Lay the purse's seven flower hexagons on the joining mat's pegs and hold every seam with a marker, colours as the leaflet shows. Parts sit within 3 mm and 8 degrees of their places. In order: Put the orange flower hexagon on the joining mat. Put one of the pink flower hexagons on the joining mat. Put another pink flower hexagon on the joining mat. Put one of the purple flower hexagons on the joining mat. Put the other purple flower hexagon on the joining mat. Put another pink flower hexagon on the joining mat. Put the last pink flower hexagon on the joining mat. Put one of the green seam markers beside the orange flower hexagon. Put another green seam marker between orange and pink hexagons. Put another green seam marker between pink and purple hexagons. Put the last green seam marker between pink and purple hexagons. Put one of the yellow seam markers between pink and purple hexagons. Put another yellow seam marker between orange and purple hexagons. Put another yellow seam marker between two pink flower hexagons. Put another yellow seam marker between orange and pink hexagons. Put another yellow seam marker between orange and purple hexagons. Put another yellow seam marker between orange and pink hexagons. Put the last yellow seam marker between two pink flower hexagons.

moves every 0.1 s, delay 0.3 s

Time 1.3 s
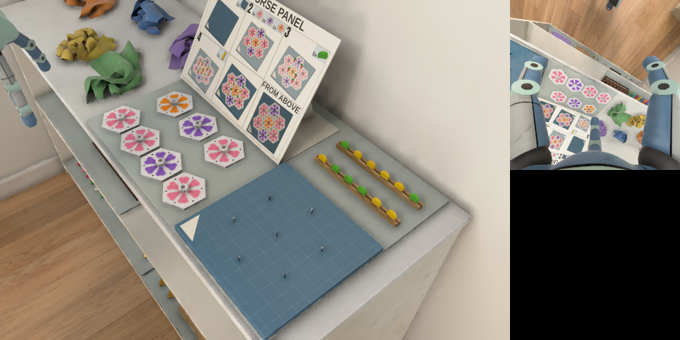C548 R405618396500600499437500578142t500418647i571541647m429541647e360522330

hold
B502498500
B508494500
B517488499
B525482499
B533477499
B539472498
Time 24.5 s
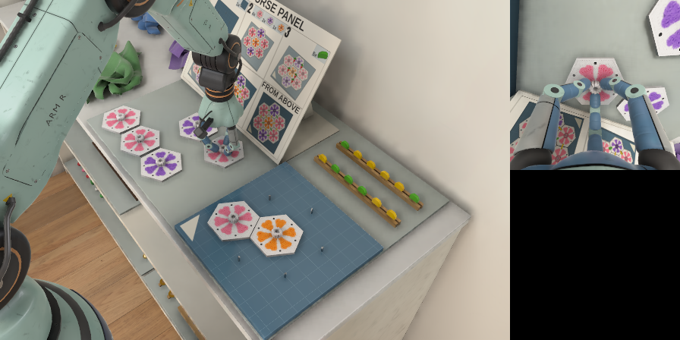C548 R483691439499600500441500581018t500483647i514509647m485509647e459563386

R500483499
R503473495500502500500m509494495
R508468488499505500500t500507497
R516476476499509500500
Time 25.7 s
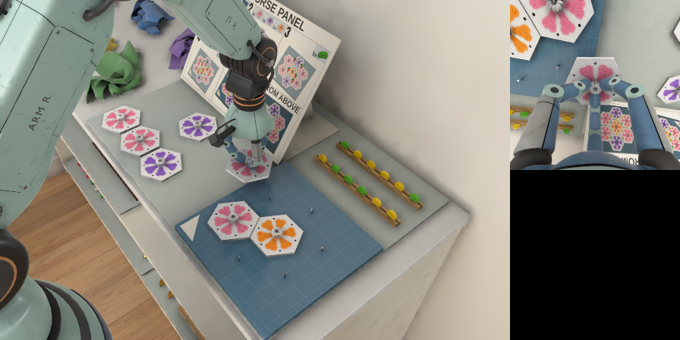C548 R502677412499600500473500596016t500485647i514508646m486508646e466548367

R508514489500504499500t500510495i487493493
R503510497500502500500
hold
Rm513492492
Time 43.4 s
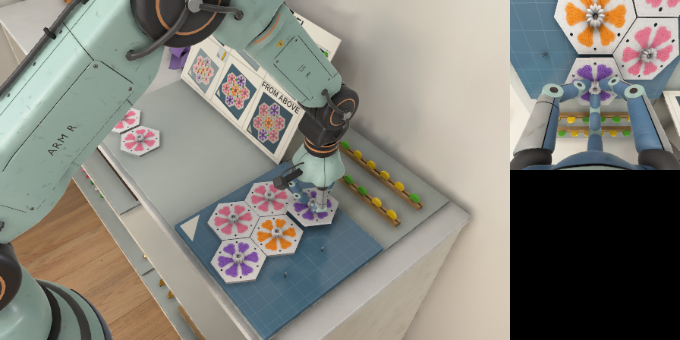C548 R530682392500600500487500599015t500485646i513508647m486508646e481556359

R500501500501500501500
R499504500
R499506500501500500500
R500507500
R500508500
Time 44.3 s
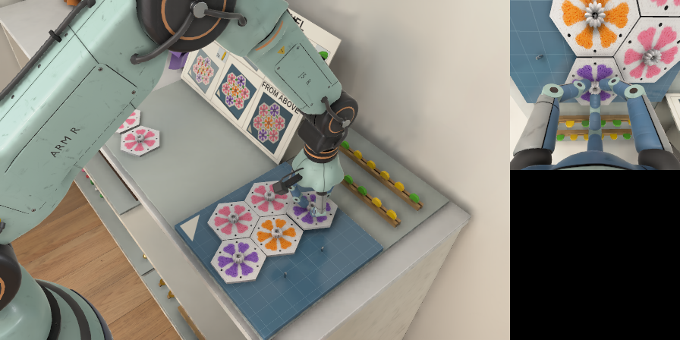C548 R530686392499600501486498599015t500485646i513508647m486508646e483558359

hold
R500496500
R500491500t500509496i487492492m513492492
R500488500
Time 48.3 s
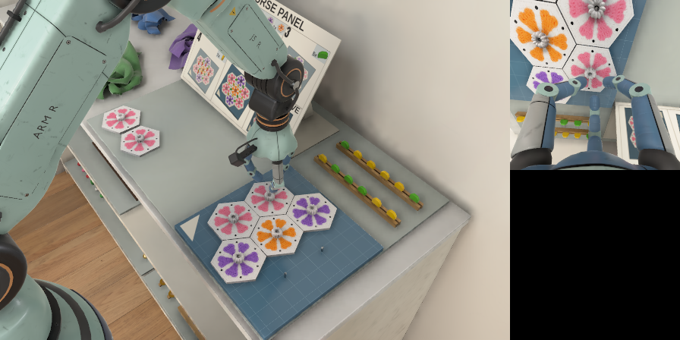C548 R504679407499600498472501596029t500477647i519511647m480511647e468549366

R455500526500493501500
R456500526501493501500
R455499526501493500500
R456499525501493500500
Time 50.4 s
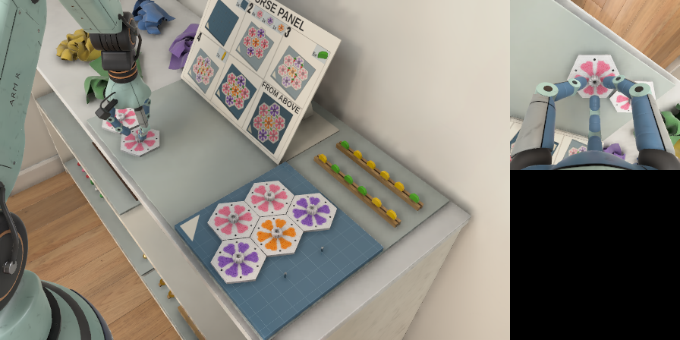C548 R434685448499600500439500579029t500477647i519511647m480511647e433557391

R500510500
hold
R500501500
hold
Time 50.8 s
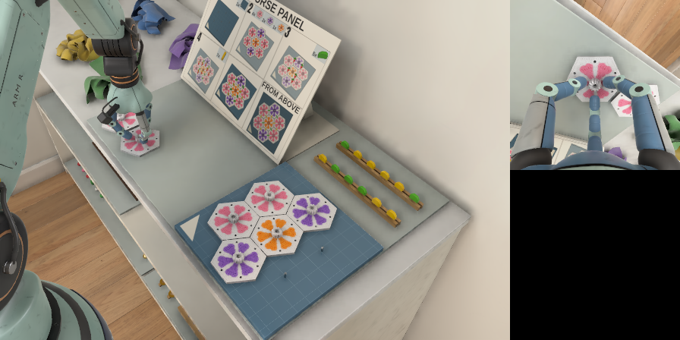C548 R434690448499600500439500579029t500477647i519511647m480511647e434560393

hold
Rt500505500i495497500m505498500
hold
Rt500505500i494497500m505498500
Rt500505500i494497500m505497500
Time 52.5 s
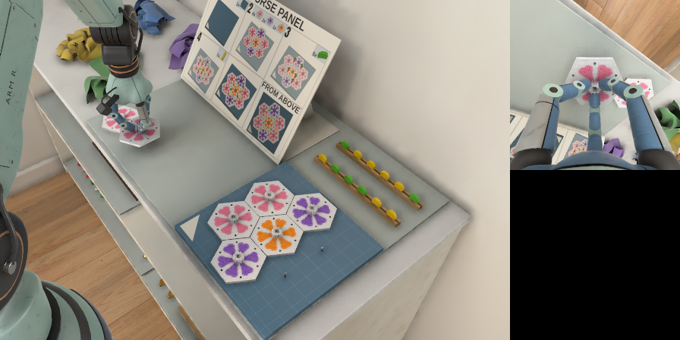C548 R438678443499600500436499577015t500484646i513507647m486508646e435550385

R535500460500493500500
R535500459500494499500
R534500461499494499500
R535500461499493499500
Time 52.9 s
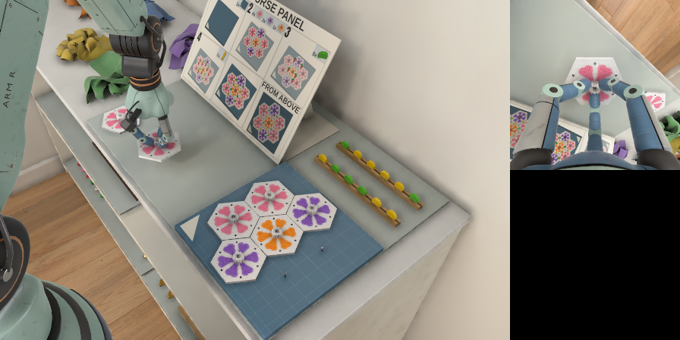C548 R453677426498600501429499570015t500484646i513507647m486508646e443543375

R535500461500493499500
R535501460499494500500
R535500460499494500500
R535500460499494499500
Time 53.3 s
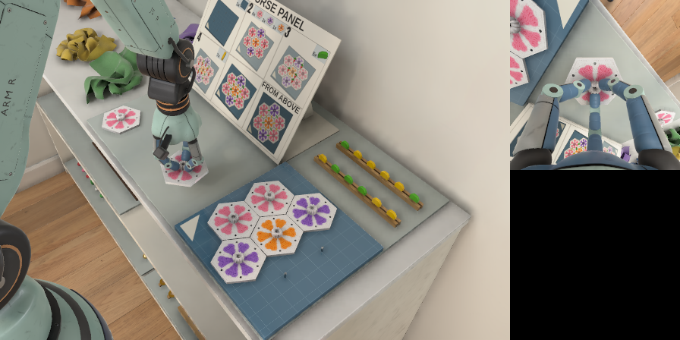C548 R468677409499600501422499563015t500484646i513507647m486508646e451539366

R535500460500494499500
R534501461500494499500
R536500460499493499500
R535500460499493499500
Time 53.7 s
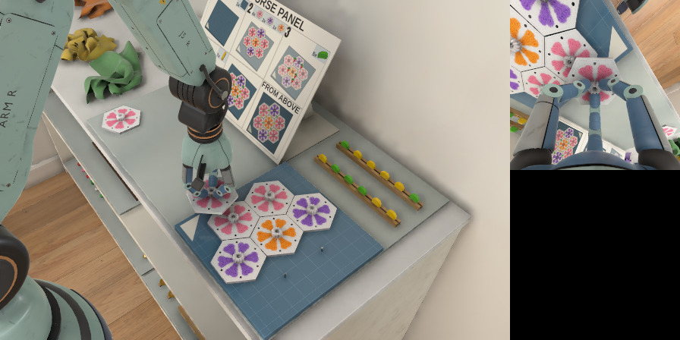C548 R484677391499600501417498556015t500484646i513507647m486508646e458538358

R535500460499493499500
R535500461499494499500
R535502460499494500500
R533504462499494500500
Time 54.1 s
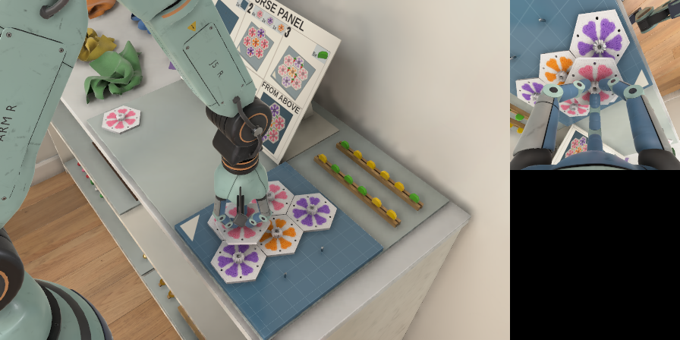C548 R499677374499600501412499547015t500484646i513507647m486508646e465538349

R526508471499495499500
R516514483499497499500
R507514493
R502507498
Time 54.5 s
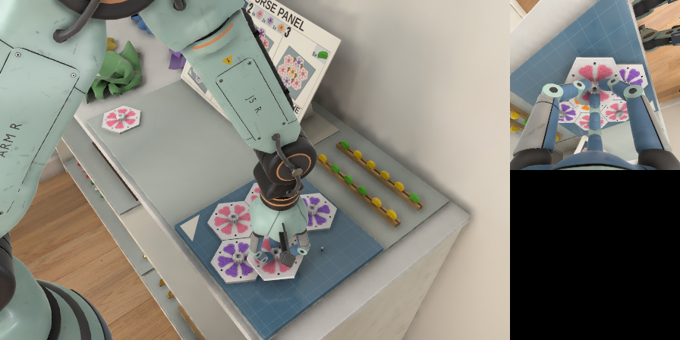C548 R513679358498600501408498539015t500484646i513507647m486508646e473540342

hold
hold
hold
R500500500500500501500
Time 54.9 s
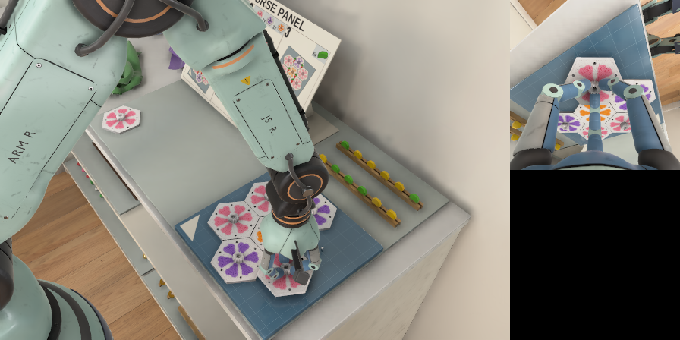C548 R515682356499600500407499538015t500484646i513507647m486508646e476543342

R500501500500499502500
R500504500
R500506500
R500507500
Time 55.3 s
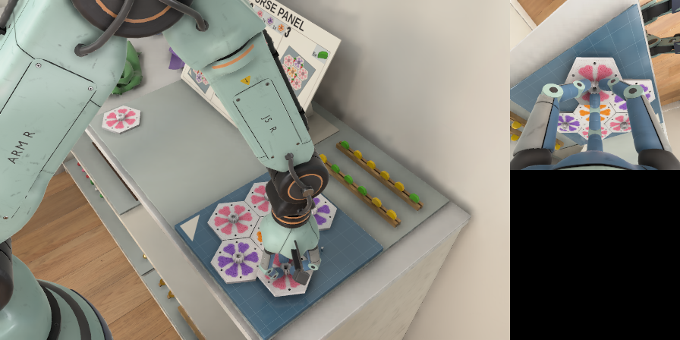C548 R515682356498600500407498537015t500484646i513507647m486508646e477543342

R500508500
R500507500
R500505500
R500503500
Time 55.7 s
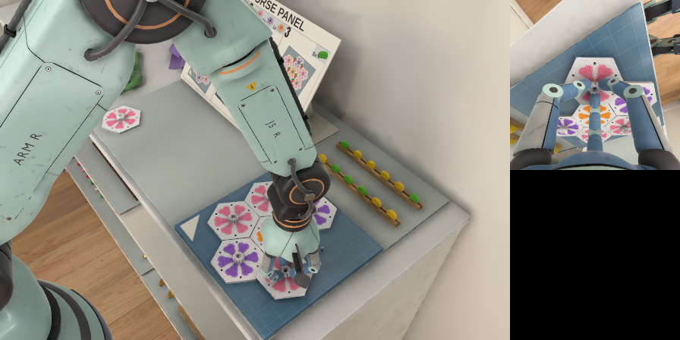C548 R515686356497600500407497537015t500484646i513507647m486508646e479545343

hold
hold
Rt500505498i493495496m508497496
Rt500501500i499500500m501500500
Rt500498500i502501500m498501500
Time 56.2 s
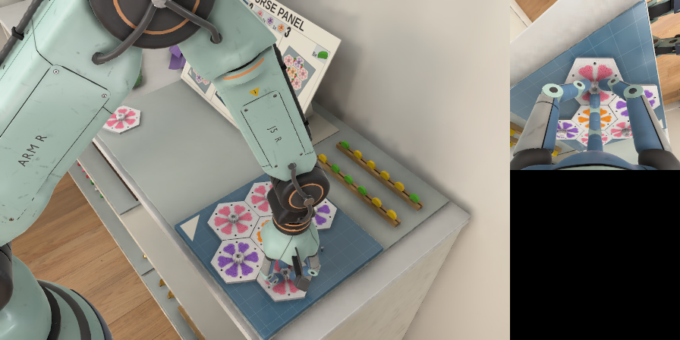C548 R515687356497600500407498537017t500484646i514508647m485508647e480546343

Rt500496500i503502500m496502500
Rt500494500i507504500m495503500
Rt500495500i507504499
hold
Rt500498500i502501500
R500495500i500500501
R500486500i499499500
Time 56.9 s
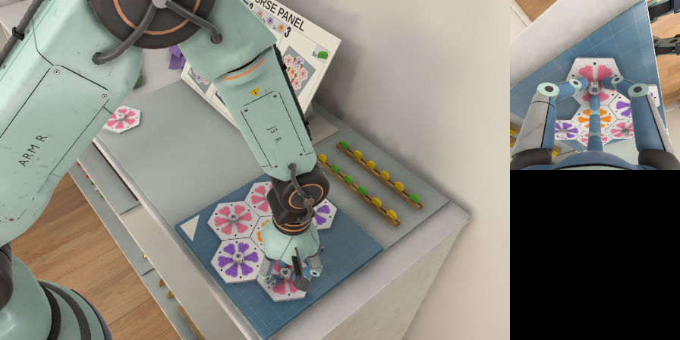C548 R515687356497600500407498537029t500478646i520512646m480511647e480546343

R493482507500501500500t500501500
R482484520500503500500
R473489532500505500500
R468495538500506500500
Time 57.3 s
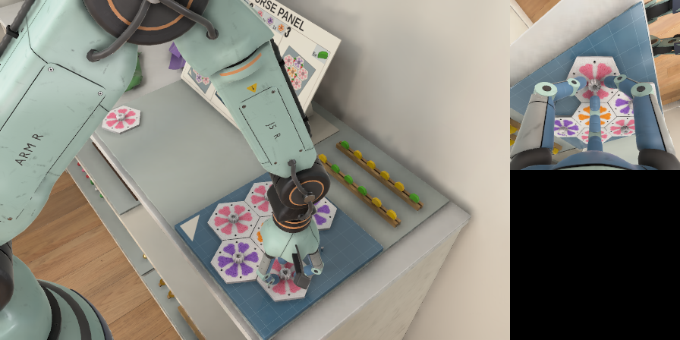C548 R515683356497600500407498537031t500476646i521512647m480511647e476543343

R466499540500506500500
R465500540500506501500
R467500539501505501500
R467500539501505500500
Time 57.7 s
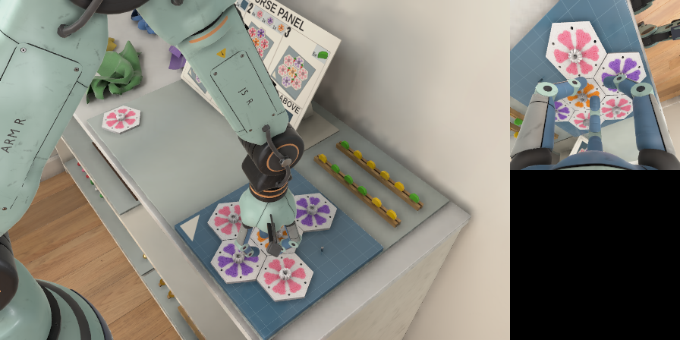C548 R502679370498600499410499544030t500478646i520512646m480512647e468539350

R466500540501506500500
R466500540500506501500
R466500540500506501500
R466500540501506500500
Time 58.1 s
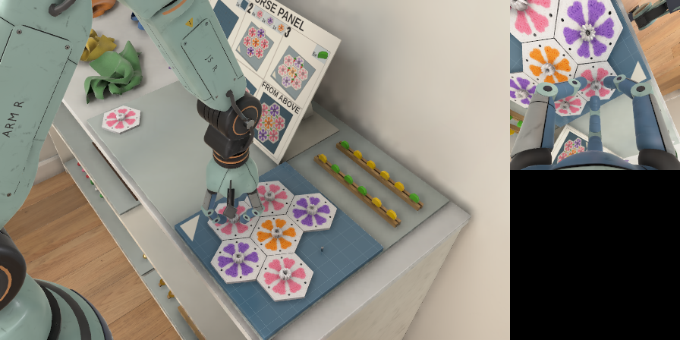C548 R487679388499600499414499552030t500478646i520512646m480512647e460539359

R465500541501506500500
R466500539501505501500
R466500539501505501500
R467500539501506500500
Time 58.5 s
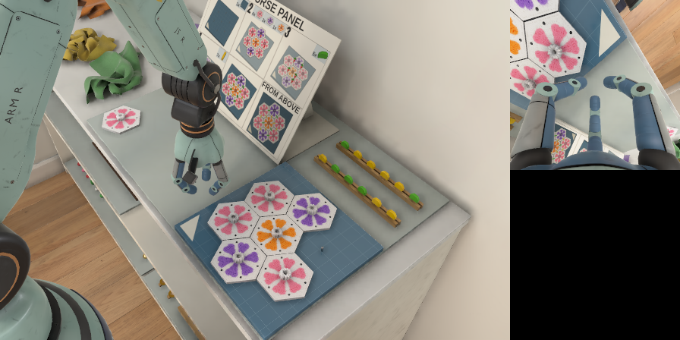C548 R472679405499600499419500559030t500478646i520512646m480512647e452541368

R467500539500506500500
R466500540500505501500
R466500539501505501500
R467500539501506500500
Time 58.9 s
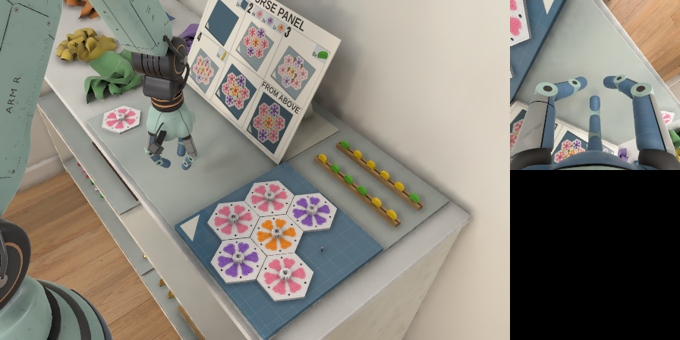C548 R457679423499600500425500566030t500478646i520512646m480512647e445545376

R466499540501506500500
R466500540500506501500
R466500540500506501500
R467500539501505500500
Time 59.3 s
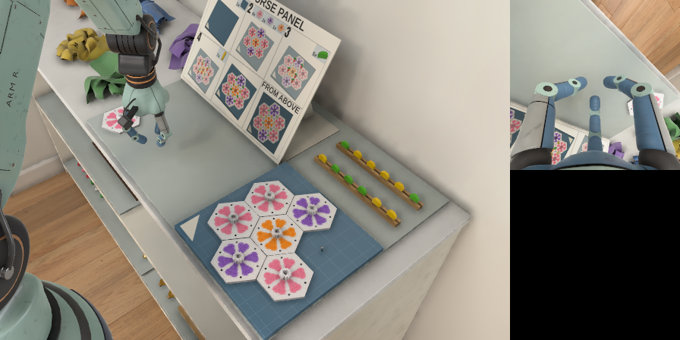C548 R443679440500600499431500572030t500478646i520512646m480512647e437551385

R467502537501505500500
R468506536501505500500
R476511528501504500500
R488515515
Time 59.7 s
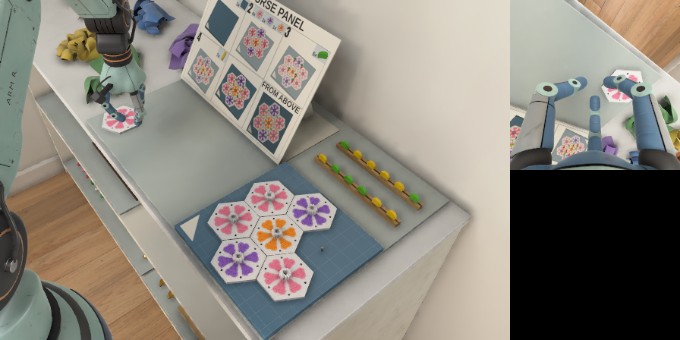C548 R428679458500600499437500578030t500478646i520512646m480512647e428560394

R495514506501501501500
hold
hold
R501500500
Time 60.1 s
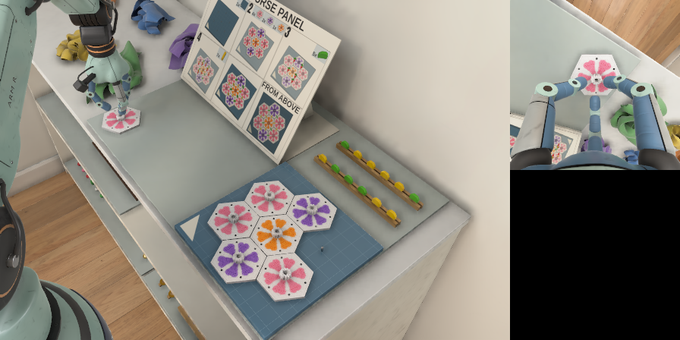C548 R419684468500600500441500581030t500478646i520512646m480512647e424568399

hold
hold
R500507500
R500513501499500499500
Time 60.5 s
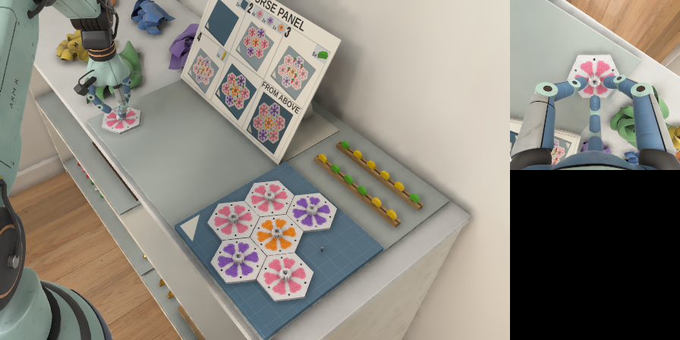C548 R419685468499600500442499581030t500478646i520512646m480512647e424568399

R501512501
R500509500
R500505499
hold
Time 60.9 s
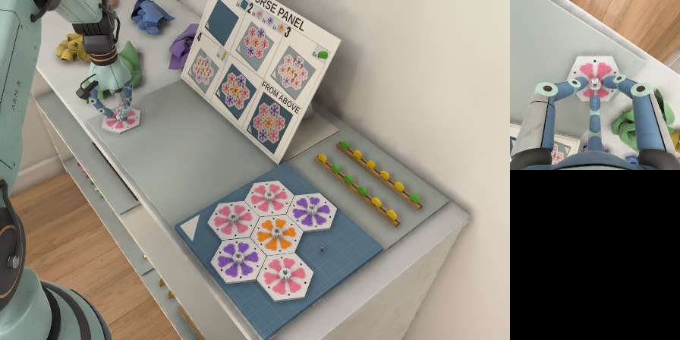C548 R419689468500600499442501581030t500478646i520512646m480512647e424571401

R500500500
hold
Rt500504500i496498500m505497500
hold
Rt500504500i496498500m505497499
Rt500504500i496498500m505497499
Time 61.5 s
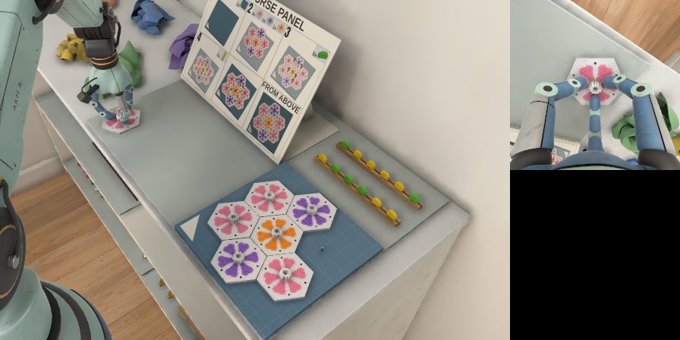C548 R419691468500600499442501581030t500478646i520511646m480511647e424572401

Rt500504500i496498500m505497500
Rt500502500i496498500m502499500
Rt500502499i496498498m503498498
Rt500506497i492495495m509495495
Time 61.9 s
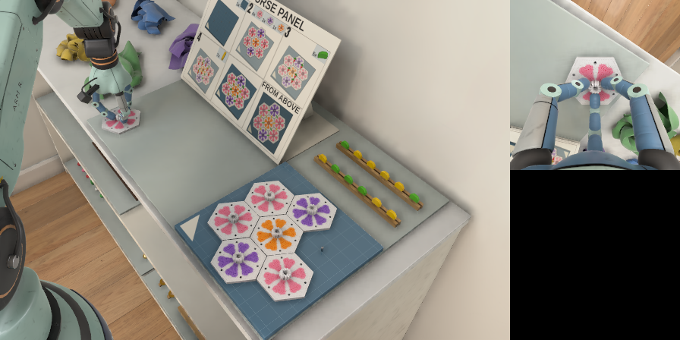C548 R419691468500600499442500581019t500483646i516509647m486508647e424572401

Rt500509495i489493493m512493493
Rt500507497i492495496m509495495
R500498500
R500490500
R501480499
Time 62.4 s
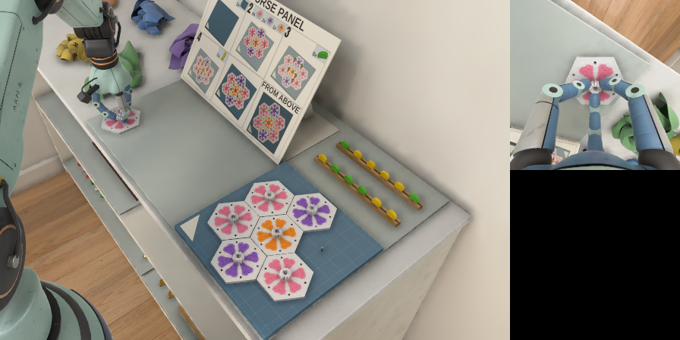C548 R419691468500600499442500581016t500484646i514508646m487507646e424572401

R508471493
R516468486500502500500
R527478476500504501500
R537492469500504501500i491495495m509495495
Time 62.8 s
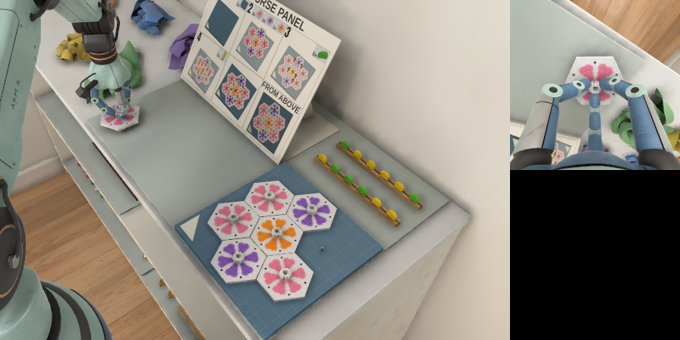C548 R420684467500600500442500581016t500484646i514508646m487507646e425566398

R541498466499505500500
R541500465499505499500
R540500465500505499500t500508496i490495495m510494495
R542500464500505500500i491496496m509495496
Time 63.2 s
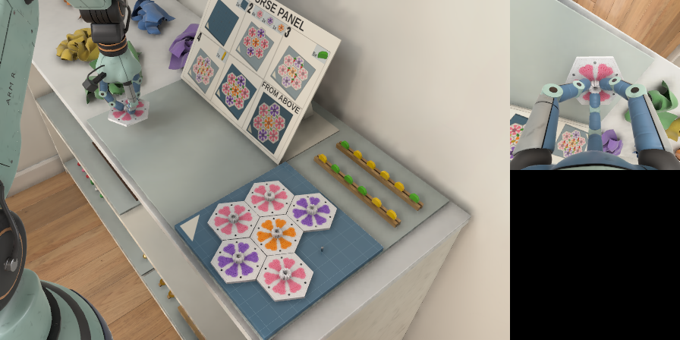C548 R433677456499600500446499584016t500484646i514508646m487507646e433555389

R542500465499505500500t500507497
R542500465499505500500t500506497i492495496m508495495
R540500465499505500500t500507497m509494495
R541500465499505499500
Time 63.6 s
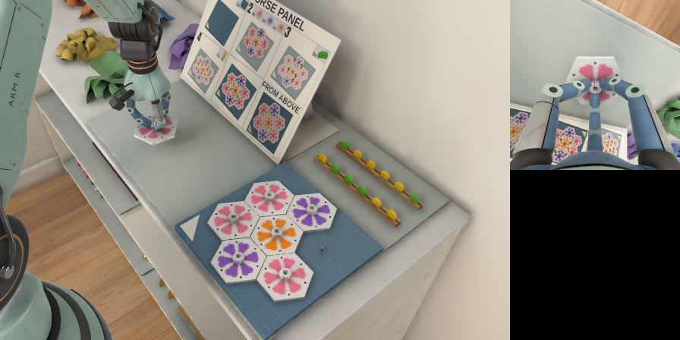C548 R451677440499600500453499588016t500484646i514508646m486508646e443549381

R541500465500505499500
R540500465500505499500t500508496i490494494m510494494
R540500465499505500500
R542500464499506500500t500509496i489493494m512493494
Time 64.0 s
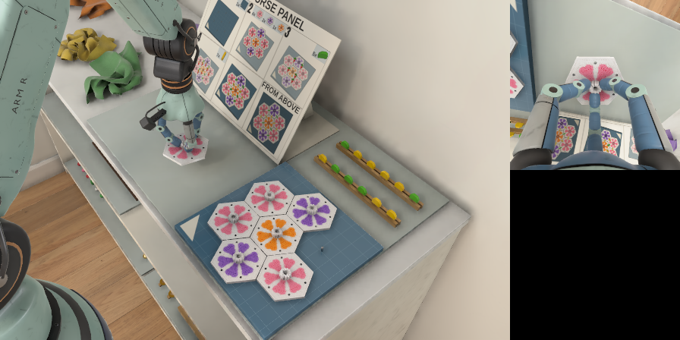C548 R472677423499600500461499592016t500484646i514508646m487507646e452545373

R541500465499505499500
R541500465499505499500i488493494m512493493
R541500465500505500500t500510495
R542500464500505500500t500508496i490495495m510494494
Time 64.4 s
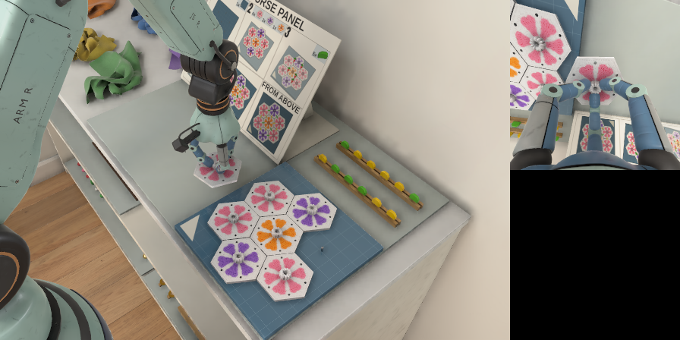C548 R487677409499600500467499595016t500484646i514508646m487507646e460543365

R542500464499505499500t500506497i492496496m508496496
R541500465499505499500t500507497i491495496m509495495
R541500465499505499500t500509496i490494495m511494494
R541500465499505499500i489493494m512493494
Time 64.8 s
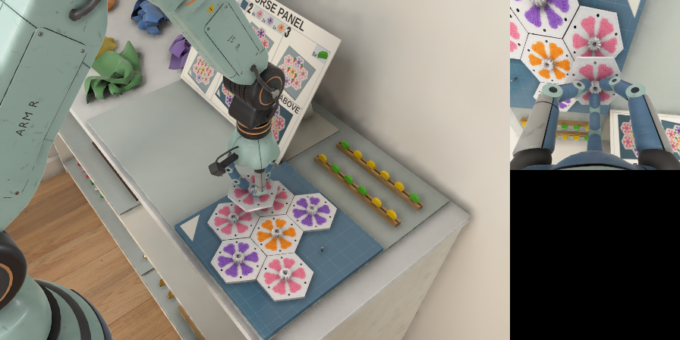C548 R505677394499600500474499597016t500484646i514508646m487507646e469544357

R539502466500505500500t500510495i488493493m512493493
R537505468500505500500
R525511479499503499500i488493494
R513515489499502499500t500508497i490494496m510494495
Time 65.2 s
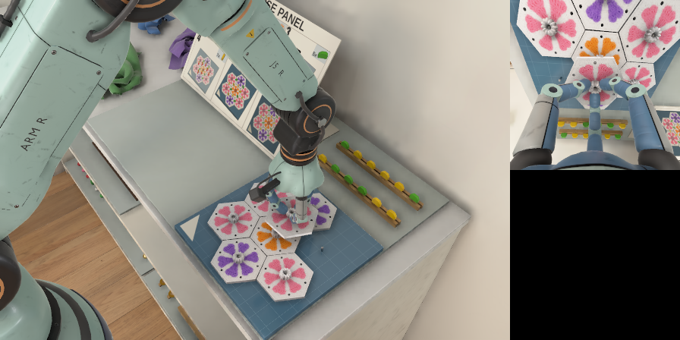C548 R524677378499600500482500598016t500484646i514508646m487507646e477547350

R505511496t500507497i492495496m509495495
Rt500506497m508495496
hold
Ri492496496
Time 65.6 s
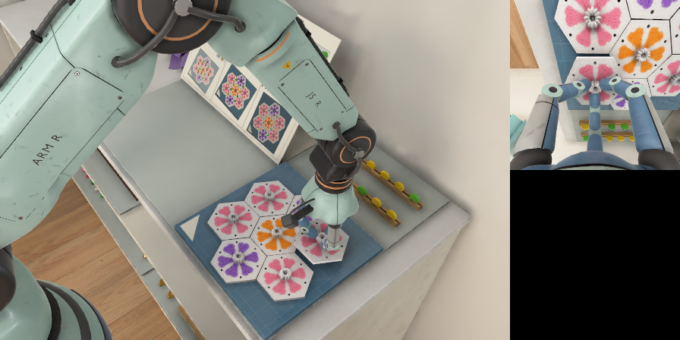C548 R533682370499600500486500599016t500484646i514508646m487507646e483551348

hold
R500501501
R501502501499501501500
R501505501
